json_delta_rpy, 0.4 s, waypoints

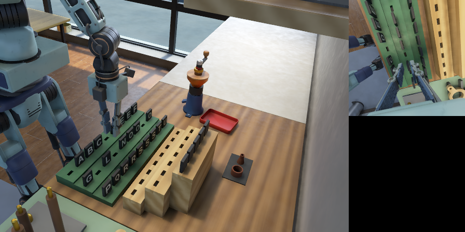R 434 -46 149, 1 1 -100, 100 -1 1, 22. Base. Camera 868 -623 714, -30 76 -58, 91 42 7

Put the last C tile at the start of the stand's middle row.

{"arm": {"position": {"x": -70.2, "y": 12.5, "z": -42.1}, "rotation": {"roll": -0.1, "pitch": 0.7, "yaw": -0.4}}}
